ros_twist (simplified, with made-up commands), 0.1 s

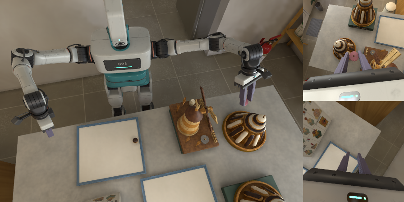R 503 -364 314, 13 -22 -97, -87 -50 0, 32. L 463 590 384, 39 20 -90, 46 -89 1, 38. Base. Camera 833 80 1204, -45 6 -89, 10 99 2

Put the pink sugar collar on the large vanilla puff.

right_twist: {linear: {x: 0.000, y: 0.000, z: 0.000}, angular: {x: 0.00, y: 0.00, z: 0.00}}
right_gripper: {position: 0.032}
left_twist: {linear: {x: 0.010, y: 0.236, z: -0.160}, angular: {x: 0.12, y: -0.24, z: -0.05}}
left_gripper: {position: 0.035}
cmd_vel: {linear: {x: 0.000, y: 0.000}, angular: {z: 0.00}}
